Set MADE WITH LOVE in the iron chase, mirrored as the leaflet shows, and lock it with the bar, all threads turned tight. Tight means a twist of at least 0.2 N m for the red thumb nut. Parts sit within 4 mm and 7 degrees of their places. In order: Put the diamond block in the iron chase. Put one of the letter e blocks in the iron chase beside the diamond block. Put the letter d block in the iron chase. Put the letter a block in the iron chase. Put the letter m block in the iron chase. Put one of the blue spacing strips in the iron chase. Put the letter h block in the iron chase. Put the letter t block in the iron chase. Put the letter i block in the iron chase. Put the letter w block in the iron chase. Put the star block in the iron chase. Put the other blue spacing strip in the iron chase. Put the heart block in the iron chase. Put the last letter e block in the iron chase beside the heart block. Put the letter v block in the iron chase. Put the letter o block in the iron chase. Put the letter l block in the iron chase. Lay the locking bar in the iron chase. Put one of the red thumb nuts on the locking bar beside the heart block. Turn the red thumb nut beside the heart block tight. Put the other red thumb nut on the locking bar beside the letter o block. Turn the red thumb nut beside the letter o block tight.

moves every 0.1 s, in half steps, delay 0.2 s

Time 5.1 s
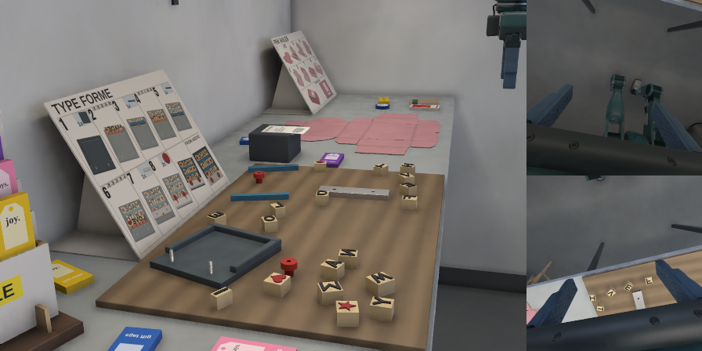C517 R614544533499600499469499405110e673500579 L620537448500600499532501595110e648475378

hold
B502501501
B506505503
B512509506
B518514508
B525518511
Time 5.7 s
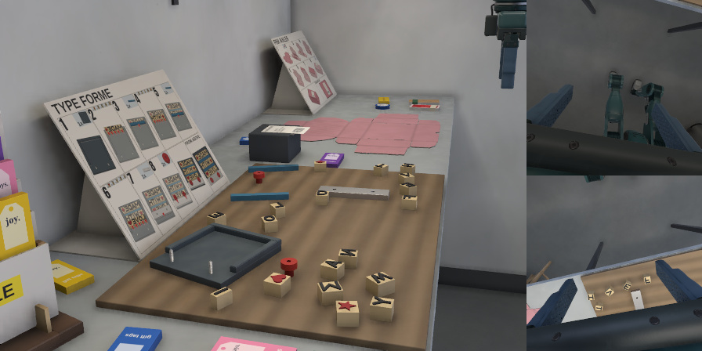C517 R612544532499600499469499405110e671500579 L619537447500600499531501595110e647475378

B530523514
B535527517
B539530518
B542532520
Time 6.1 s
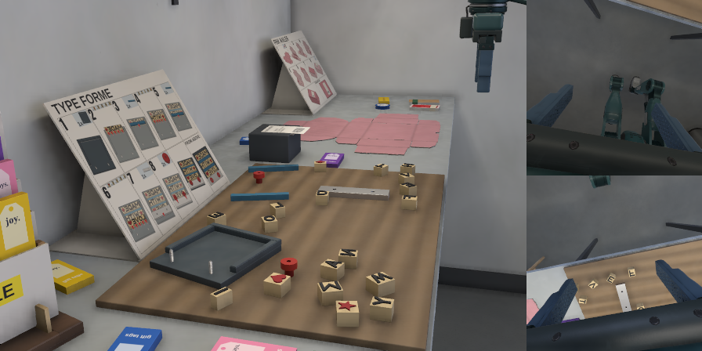C517 R597544523499600499473499404110e656500573 L606537438500600499528501596110e639475371

B545535522
B548537523
B549538523
B550539524
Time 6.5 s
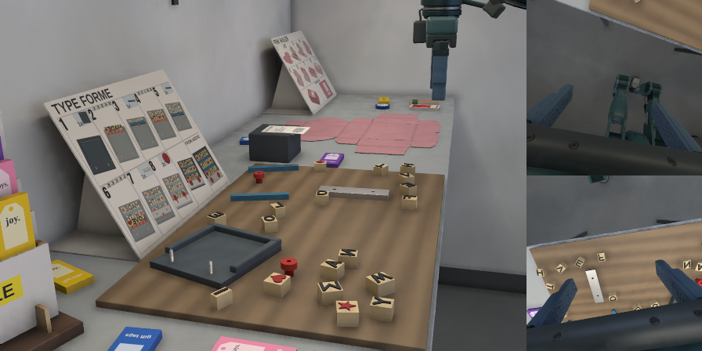C517 R571544507499600499479499402110e629500561 L587537423500600499522501598110e624475359

B550539524
B549538523
B548537523
B546535522
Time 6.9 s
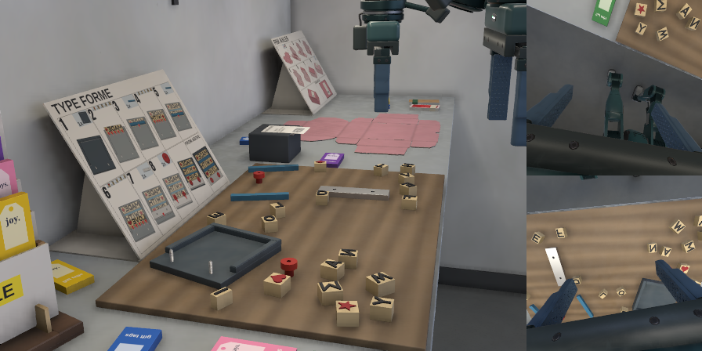C517 R543544487500600499486499401110e597500545 L565537404500600499515501599110e606475343

B544534521
B540531519
B536528517
B531523514
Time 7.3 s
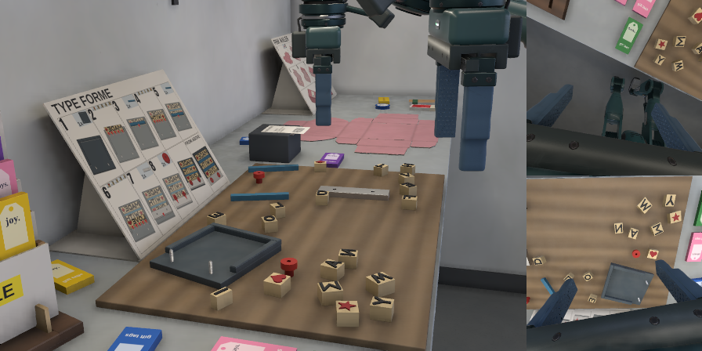C517 R519544466500600499492499400110e569500528 L546537385500600499508501600110e591475327

B525519512
B520515510
B514511507
B508506504
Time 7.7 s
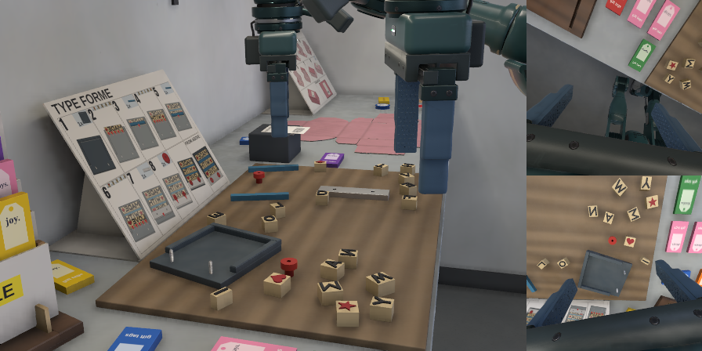C517 R505544453500600499497499400110e550500515 L535537373500600500504500600110e582475315

hold
hold
hold
hold
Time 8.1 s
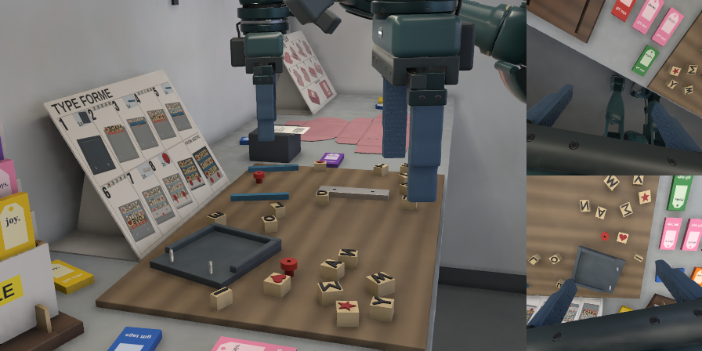C517 R502544449500600499498499400110e544500511 L532537370500600500503500600110e579475311

hold
R505508526500508500460 L501500472500490500500
R512518555500518500460 L503500445500480500500
R519528586500528500460 L504500437500476500500
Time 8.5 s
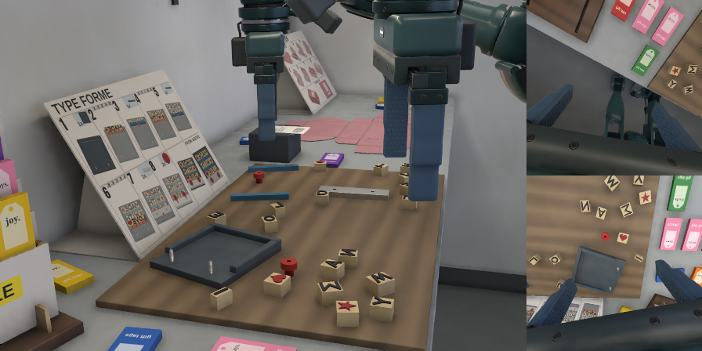C517 R502544450500600499497499400110e545500511 L532537369500600499502501600110e579475311

R523534607500536500460 L503500445500478500500
R525538618500540500460 L500500468500486500500
R525538618500540500460e566522577
R525538618501538498466e571522570 L499500497
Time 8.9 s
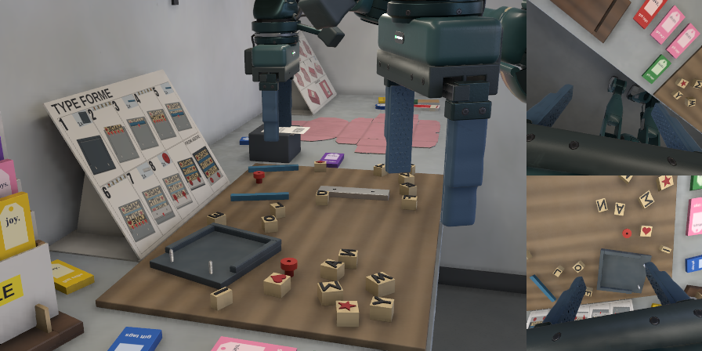C517 R506550470499600499475499403078e552504525 L533537357500600500486500599110e586480304

R525536618501538498500e575526565
R527538619501540498500e574528556 L500500500
R527538619502540501500
R527538619502540501500
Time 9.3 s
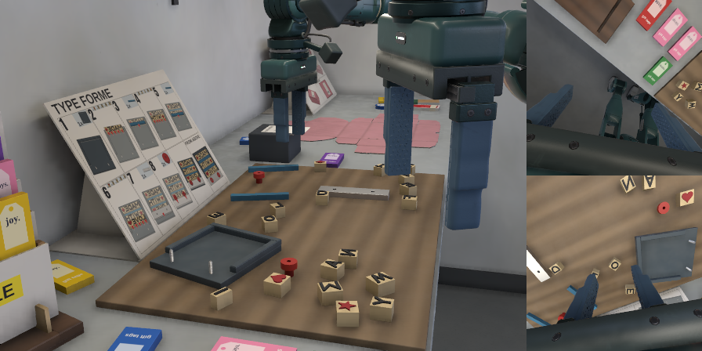C517 R511558495499600499448499415042e567510541 L533537356500600500485500599110e587481303

R527538619503540499500
R525538618501538498500
R525538618501538498500
R525538618502540501500
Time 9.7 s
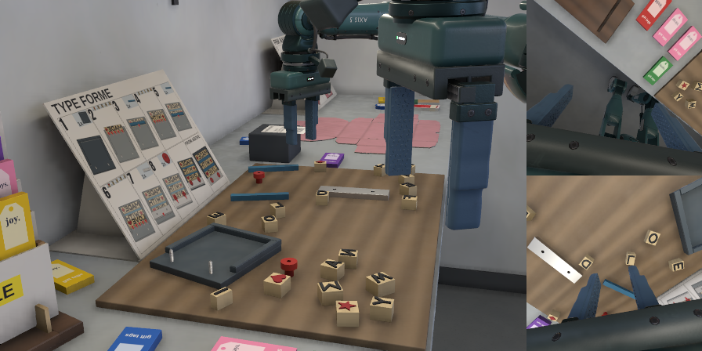C517 R516567521499600499425499434040e583516551 L533537356500600500485500599110e586481303

R525538618502540501500
R527538619501540498500
R525538618501538498500
R525538618502538501500
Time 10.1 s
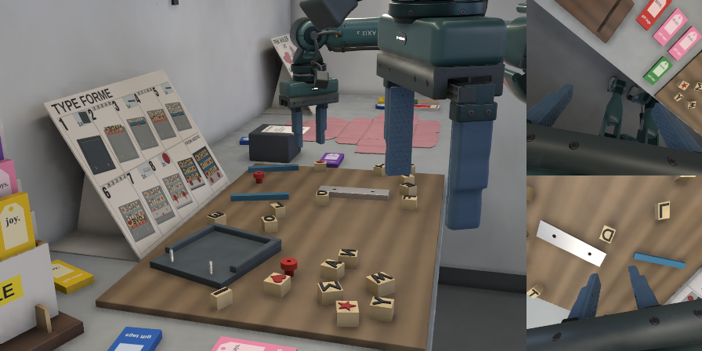C517 R521575547500600499409499459040e595521555 L533537356500600500485500599110e586481303

R526538616502540501500
R526538616502540501500
R523536613502538501500e484500498
R517528589502530501500e478496495 Le500496500
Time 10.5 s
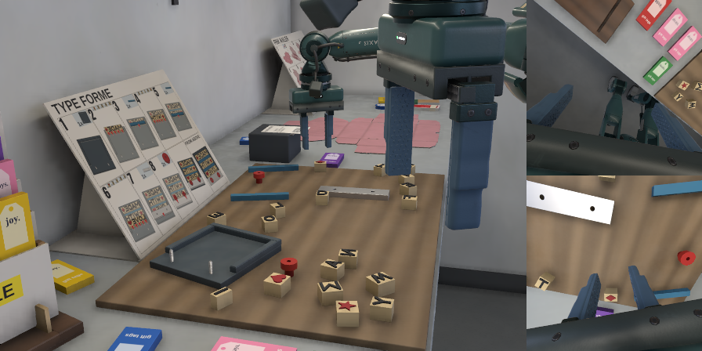C517 R526584572500600499401500487040e600523555 L533537356500600500485500599110e586481303

R512520561503520499500
R505510530
R501502509500502500500
hold
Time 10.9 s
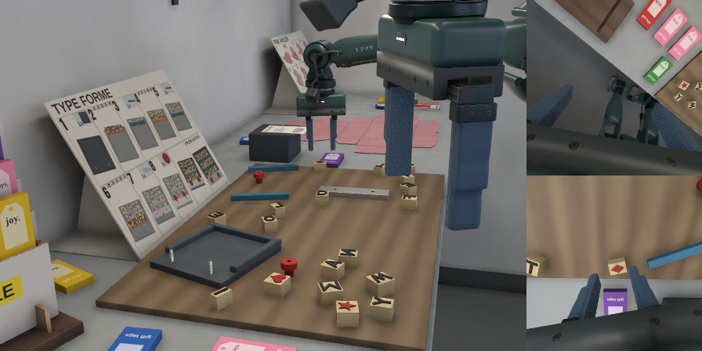C517 R530589590500600500400500507040e596523555 L533537356500600500485500599110e586480303

hold
R494524500
R489544500500502500500
R492546499
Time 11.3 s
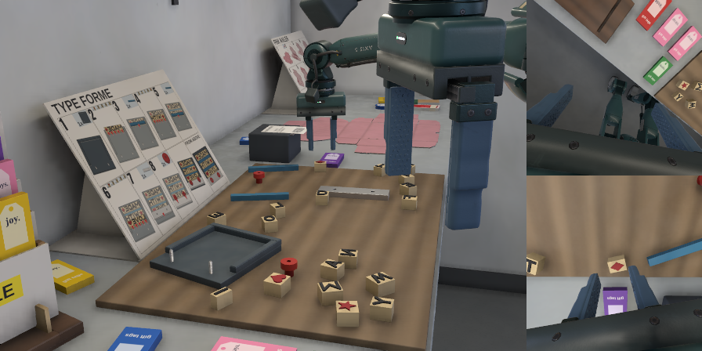C517 R530590590500600500400500508040e595523555 L533537356500600500485500599110e586480303

R498534499
R502518501
R500508500499500502478
hold
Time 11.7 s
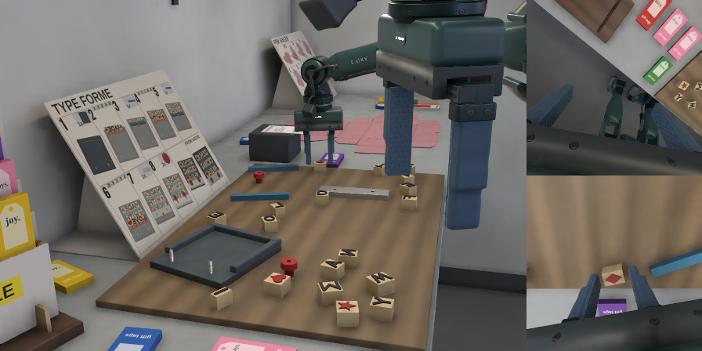C517 R529598590500600500400500509040e592525554 L533537356500600500485500599110e586480303

hold
hold
R500496500
R500476500
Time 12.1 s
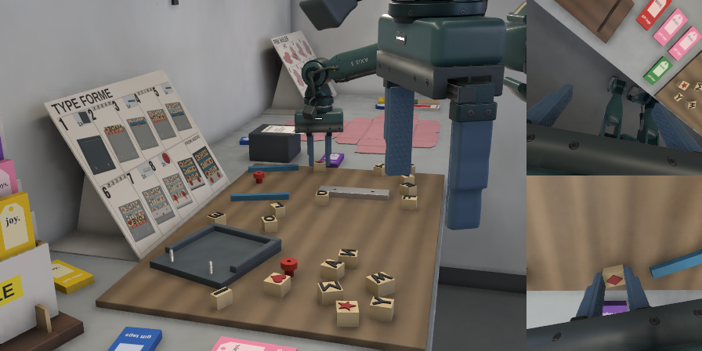C517 R529599590499600500400500509027e592525554 L533537356500600500485500599110e586480303

R497452497500498500500
R488442478500494500500
R475450455500486500500
R461472428501478498500
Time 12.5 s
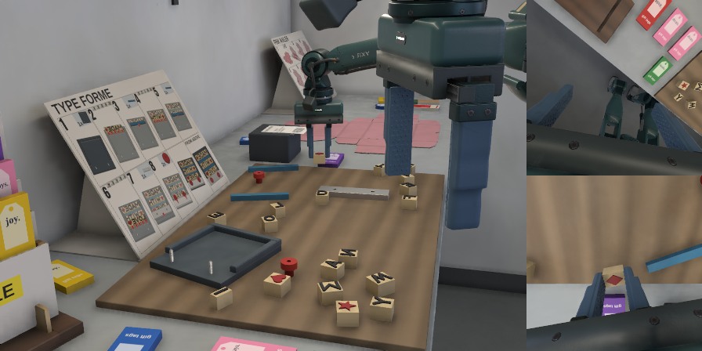C517 R528592589499600499400499507027e593524554 L533537356500600500485500599110e586480303

R448490405500472500500
R444500395500468500500
R442502394500468500500e463490489 Le502500501
R442500394500468500500e454488485
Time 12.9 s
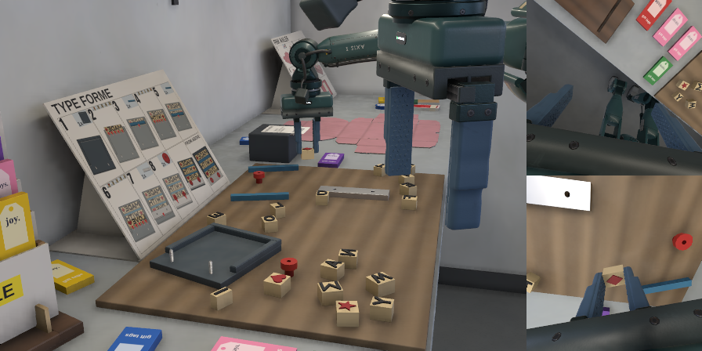C517 R519587572500600500401500490027e593523554 L533537356500600500485500599110e586480303

R444500395498470499500e451490482
R444502395498470499500
R443502392499468502500
R444500395499468502500
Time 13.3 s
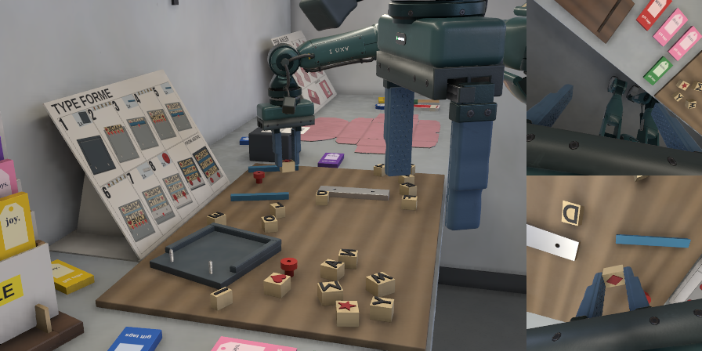C517 R507587549500600500406500467027e583521551 L533537356500600500485500599110e587481304

R444500395498468499500
R444500395498468499500
R443500392500468500500
R444500395500470500500e431492441
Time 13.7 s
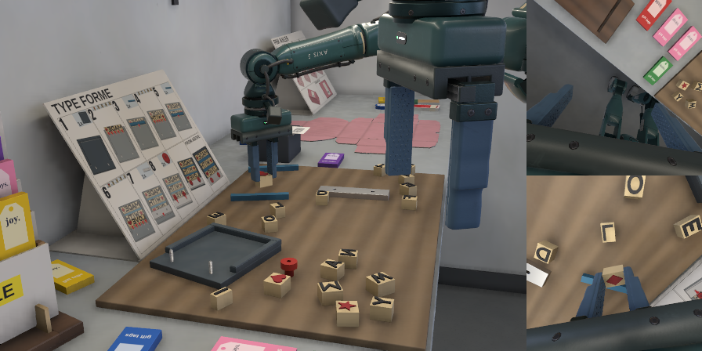C517 R495587527500600500416500446027e570520544 L533537356500600500485500599110e587480304

R444502395500470500500e433498436
R444500395499468502500e434500430
R447502398497470501500e441506428
R455504419500476500500 Le496504498
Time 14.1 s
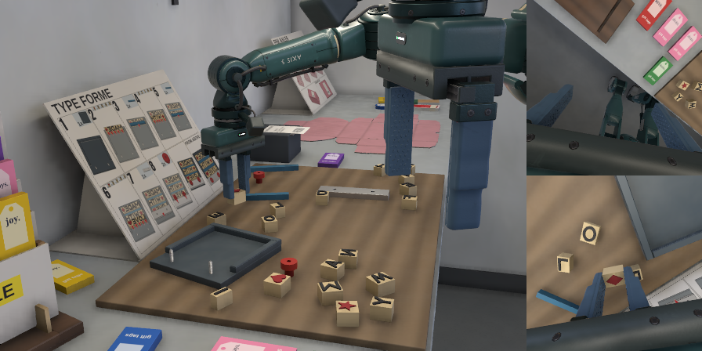C517 R483587503500600500431500428027e554520531 L533537356500600500485500599110e587481304

R471506445500484500500
R485504472499492502500
hold
R500500500
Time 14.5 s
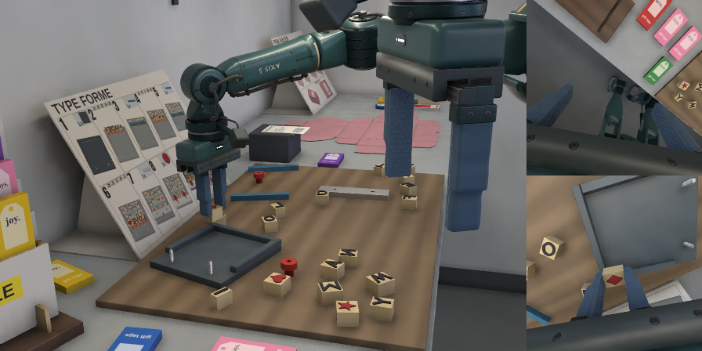C517 R475588488500600500443500418027e544522518 L533537356500600500485500599110e586481303

hold
hold
R502502505500498500500
R504506510499496502500
R503512508
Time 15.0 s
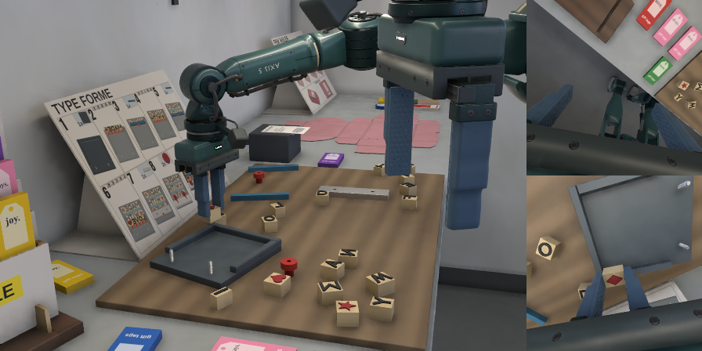C517 R475588487499600500444500417027e544522517 L533537356500600500485500599110e586481303

R501518503
R500526500
R500530500
R498524504
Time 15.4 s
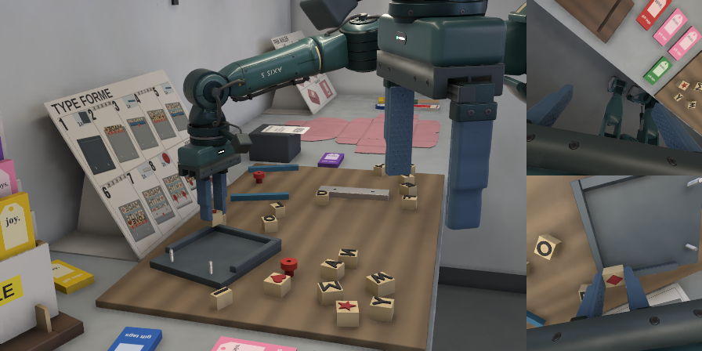C517 R476591489499600500445499416027e544523518 L533537356500600500485500599110e586481303

R498514504
R499508502
hold
R499502502
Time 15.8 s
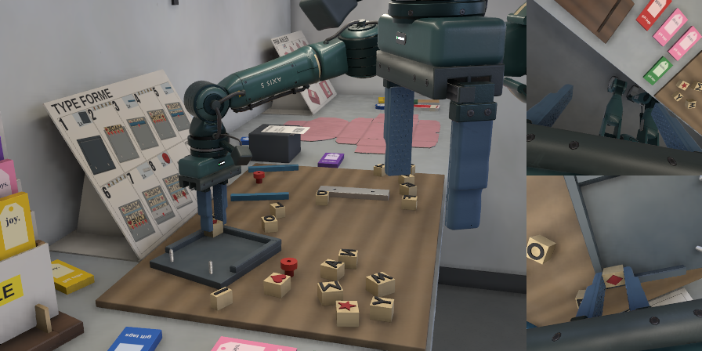C517 R475595489499600500445499416027e544526518 L533537356500600500485500599110e586481303

hold
hold
R499502502500500500510
R499502502500500500505
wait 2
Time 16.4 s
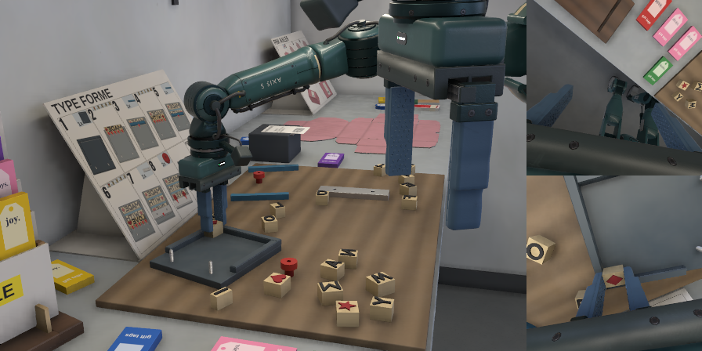C517 R475595489499600499445499416029e544526518 L533537356500600500485500599110e586481303

R500486500
R500462500
R510452506500506500500
R535464519500520500500e525470538
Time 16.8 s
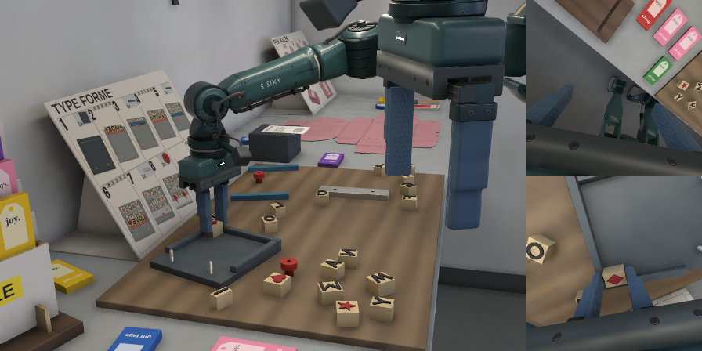C517 R475595490499600500445499416032e544525518 L533537356500600500485500599110e586481303

R565478537500540500508
R591490552499556502500
R607496561499566502500
R616500565500570500500
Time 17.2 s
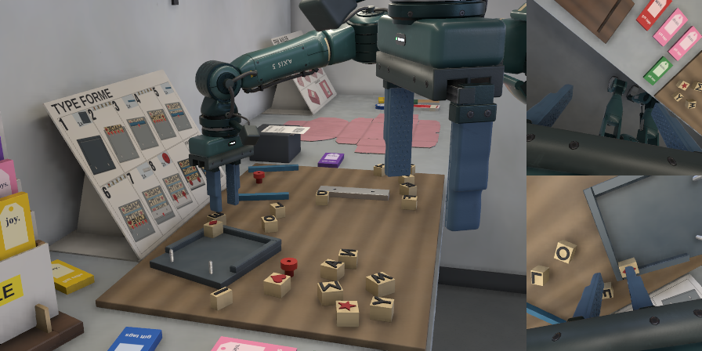C517 R483587494499600500433499426032e550520526 L533537356500600500485500599110e586481303

R614500564498570499500
R614500564498568499500
R613500566501568498500
R613498566501570498500
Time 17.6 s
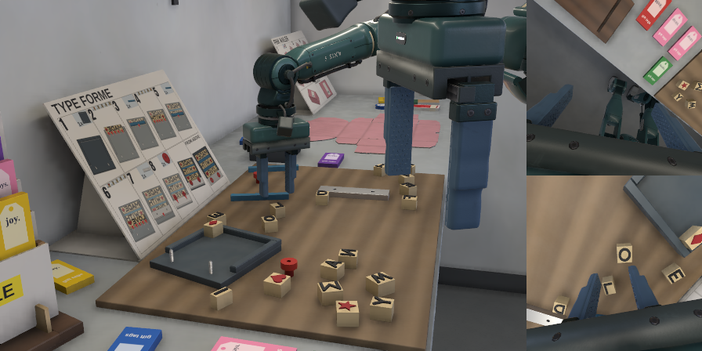C517 R506587507497600499406497467040e571519545 L533537356500600500485500599110e586481303

R614498564498570499500
R616500565498570499500
R615500567501570498500
R615500567501570498500e638532490
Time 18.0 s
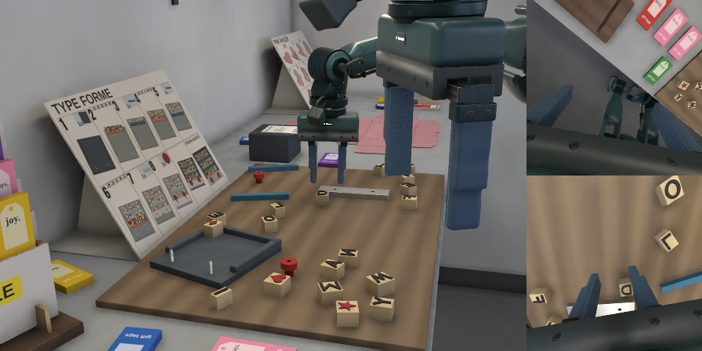C517 R530587521497600499402498517040e598523555 L533537356500600500485500599110e586481303

R616500565501568498500e642536476
R616500565499568497500e634534462
R602506557499562497500e613526458
R578520543499546497500e580514464
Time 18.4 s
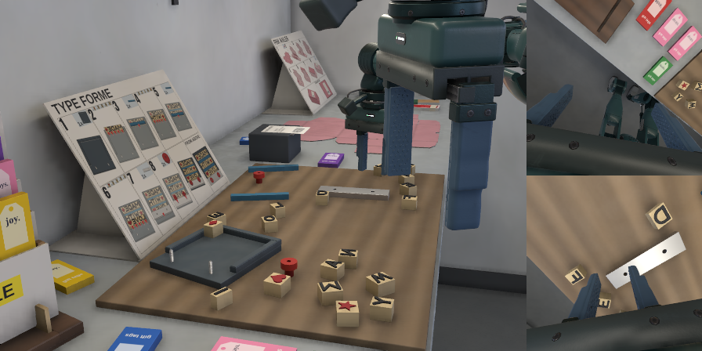C517 R555587535497600499423498563040e629530554 L533537356500600500485500599110e586481303

R547522528501528498500e547508476
R521512513
R505502504501502498500
R500500500
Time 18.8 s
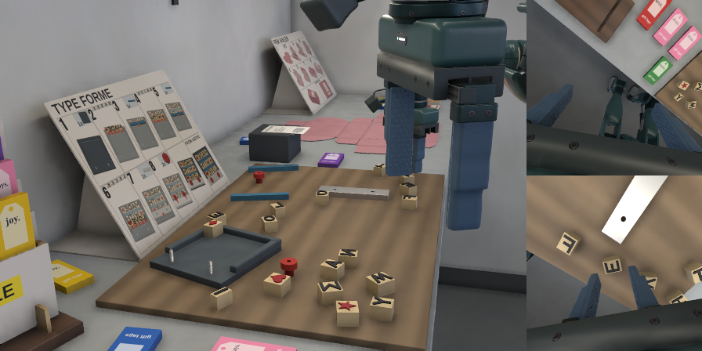C517 R571590544498600499449500586040e648534547 L533537356500600500485500599110e586481303

hold
R499512497
R497532492
R497542492500498500500
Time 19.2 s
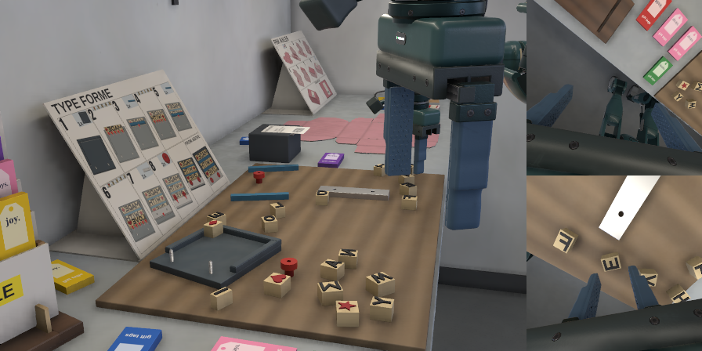C517 R572590545499600499450500587040e648533546 L533537356500600500485500599110e586481303

R498538495
R498526499
R500514500
R500506500500500500478
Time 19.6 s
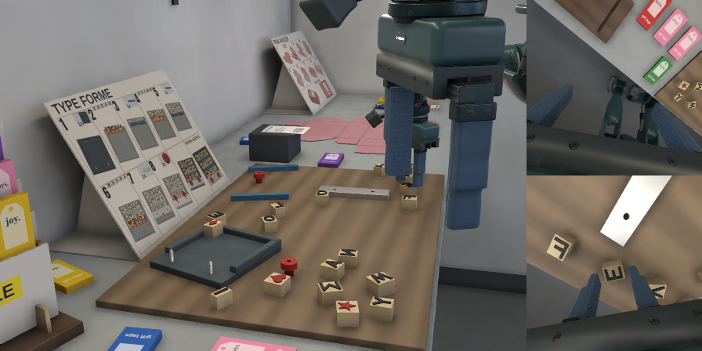C517 R571598543499600499449500586040e647532547 L533537356500600500485500599110e586481303

Re501510498
hold
hold
hold
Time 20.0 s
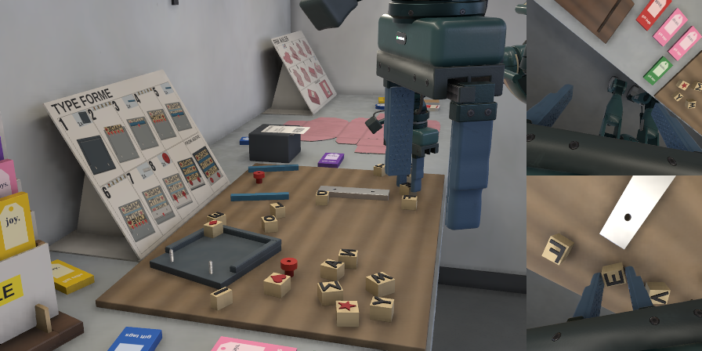C517 R571600543499600499449500586028e646533547 L533537356500600500485500599110e586481303

hold
R500486500
R500462500
R488446493500504500500
R467444480500512500500
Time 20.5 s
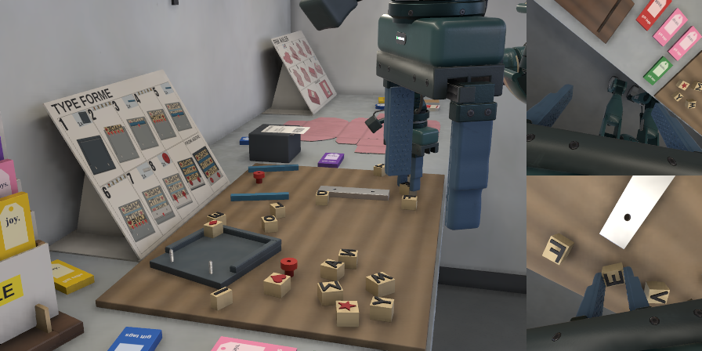C517 R571599543499600499449500586027e646533547 L533537356500600500485500599110e586481303

R438454462500522500500
R410470446499530502500
R395484435499536502500
R391496434499538502500
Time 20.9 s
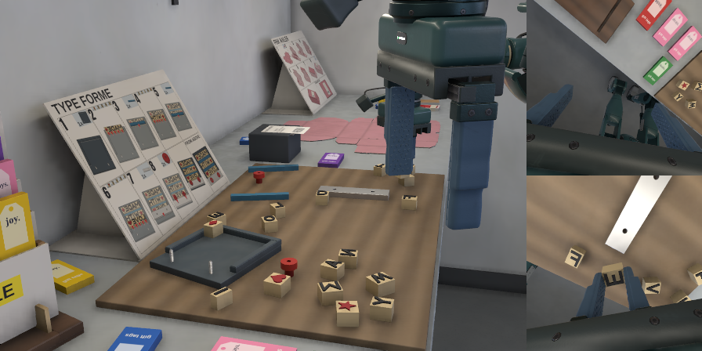C517 R565587539499600499457500590027e640532551 L533537356500600500485500599110e586481303

R392500432499538502500
R392502432499538502500
R392502432499538502500e366466484
R393502434499538502500e371468473
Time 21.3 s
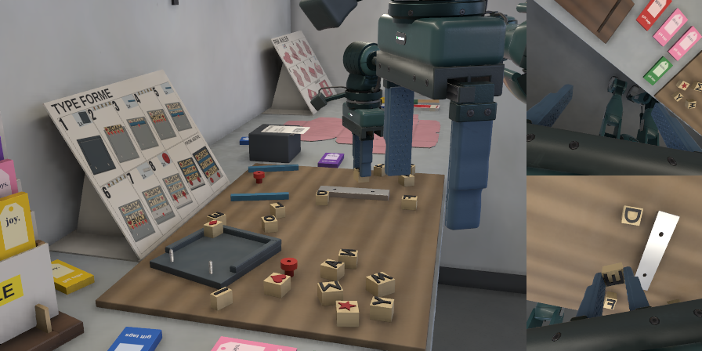C517 R542585525499600499483501599027e611525556 L533537356500600500485500599110e586481303

R393500434499538502500e374470459
R394502433499538502500
R393500434499538502500
R393500434500538500500
